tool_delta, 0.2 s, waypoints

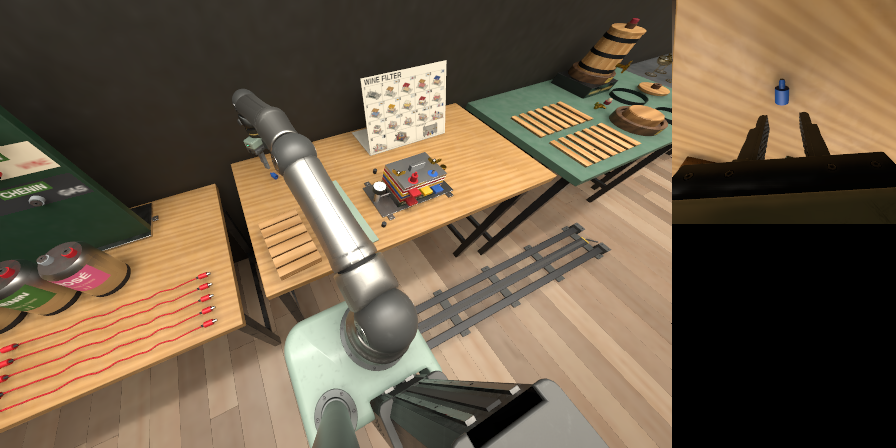R -254 593 688, 13 99 -8, 57 -1 82, 35. Base. Camera 677, 0 83 56, 100 0 0

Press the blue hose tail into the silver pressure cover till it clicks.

R510498524502502511500 B500500500
